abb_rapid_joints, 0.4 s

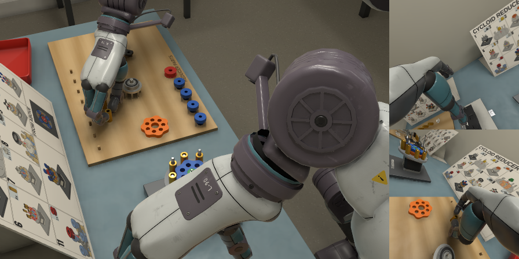R joints 153 64 -133 117 87 -22 8, 710 -220 822, 12 12 -99, 69 70 17, 6, tips 24 39 133, 27 76 135, 9 55 80. L joints 111 56 -48 115 65 -97 47, 734 276 1047, 0 0 -100, -100 0 0, 119, tips 22 14 152, 30 -130 154, 6 -130 154. Torso joints 284. Camera 824 529 1538, -27 -65 -72, -93 37 1
T_ROB_R: MoveAbsJ [153.5,63.8,-132.7,117.3,86.6,-22.5,8.0], vmax, fine, tool0;
T_ROB_R: g_MoveTo 5.9;
T_ROB_R: Set_thumb [23.5,39.2,133.3];
T_ROB_R: Set_index [27.0,76.1,135.2];
T_ROB_R: Set_middle [8.8,55.1,79.5];
T_ROB_L: MoveAbsJ [111.5,56.4,-47.9,114.9,64.9,-97.0,46.7], vmax, fine, tool0;
T_ROB_L: g_MoveTo 119.0;
T_ROB_L: Set_thumb [21.6,13.6,151.9];
T_ROB_L: Set_index [29.9,-129.6,153.6];
T_ROB_L: Set_middle [5.8,-130.1,154.5];
Set_torso [284.0];

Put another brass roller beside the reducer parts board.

T_ROB_R: MoveAbsJ [151.4,65.4,-126.4,117.7,89.6,-27.0,4.9], vmax, fine, tool0;
T_ROB_R: g_MoveTo 7.3;
T_ROB_R: Set_thumb [24.6,38.7,133.3];
T_ROB_R: Set_index [25.9,76.8,135.2];
T_ROB_R: Set_middle [8.8,54.8,89.8];
T_ROB_L: MoveAbsJ [111.6,56.4,-47.9,114.8,65.0,-97.1,46.7], vmax, fine, tool0;
Set_torso [283.0];
